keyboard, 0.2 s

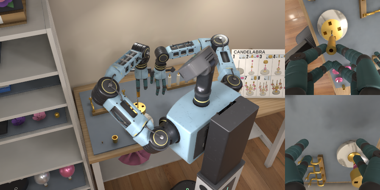R 57 1107 1262, -10 100 -3, 28 0 -96, 88, tips 19 -52 131, 19 52 132, -19 51 131, -19 -52 132. L -29 985 1123, 0 100 -1, -5 1 100, 11, tips 18 11 131, 19 -16 131, -19 -6 128, -19 5 128. Base. Camera 1285, -2 68 73, 100 3 0

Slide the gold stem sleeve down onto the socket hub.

L> a3 f3 x11
